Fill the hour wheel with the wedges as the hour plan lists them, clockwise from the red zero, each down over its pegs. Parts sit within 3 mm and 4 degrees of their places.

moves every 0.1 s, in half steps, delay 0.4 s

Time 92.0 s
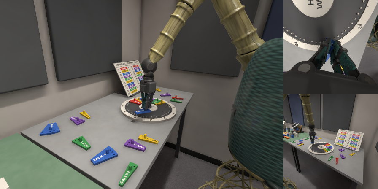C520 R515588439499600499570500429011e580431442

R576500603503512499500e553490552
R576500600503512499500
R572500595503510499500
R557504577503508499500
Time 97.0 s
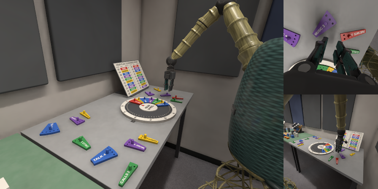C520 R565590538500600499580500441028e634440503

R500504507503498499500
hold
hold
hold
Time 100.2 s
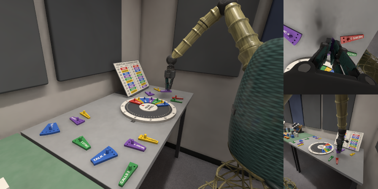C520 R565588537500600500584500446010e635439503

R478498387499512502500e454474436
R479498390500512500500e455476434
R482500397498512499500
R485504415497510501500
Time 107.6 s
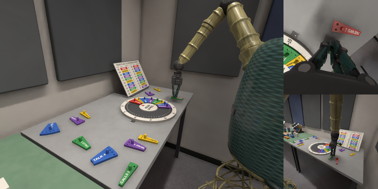C520 R576595519500600500600500490010e639439502

R482500455500422500500e521528531
R481498454500420500500e518530532
R480500456499420502500e516532532
R480500456499420502500e511532532
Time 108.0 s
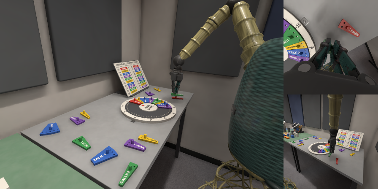C520 R573588514500600500597500523010e649437502

R482500455499420502500e507532532
R482500455500420500500e502534532
R481500454500418500500e499534530
R481498454497418501500e494532526
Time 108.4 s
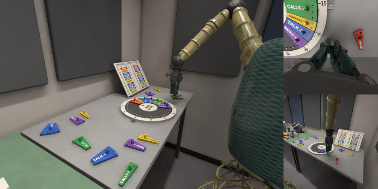C520 R570588505500600500572500570010e652444509

R480498456497420501500e490528524
R480500456499420502500e486528524
R481500457500420500500e481528521
R482500455500420500500e478524517
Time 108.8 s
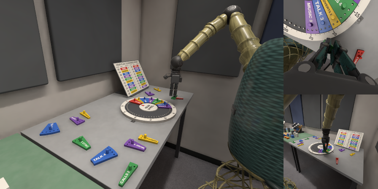C520 R565588494500600501510499600010e653450515

R482500455499420502500e477522515
R481498454499418502500e474520513
R480498456499418502500e471520511
R481500457499420502500e469518510
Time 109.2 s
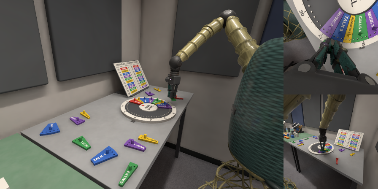C520 R561588485501600501451500587010e649456520

R481500457498422499500e467516509
R483500458498426499500e466516506
R485506466499440502500e470514503
R489512475499456502500e475510504
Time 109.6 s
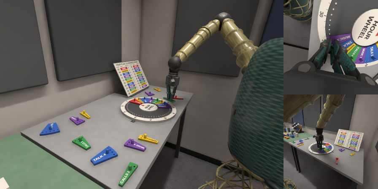C520 R556588475500600501409500542010e643460522

R495524485499474502500e475512504
R499534495500488500500e475514504
R501530498
R500516500
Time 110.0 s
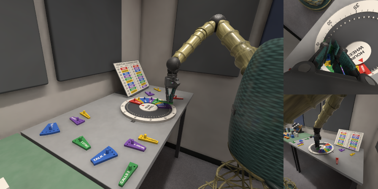C520 R553588467500600501400500496010e635463523

R501506498
hold
hold
hold
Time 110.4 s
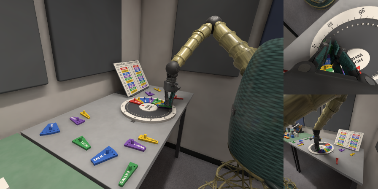C520 R552595466500600500401501483010e629465524

R498500499
R498506496
R498508496
R499506497
R500504500
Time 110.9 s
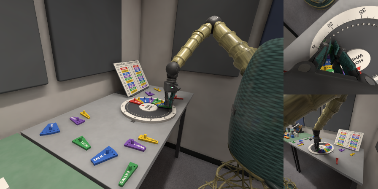C520 R553595465500600500401500484010e629466524

R500506500
R500506500
R502508501
R502508501
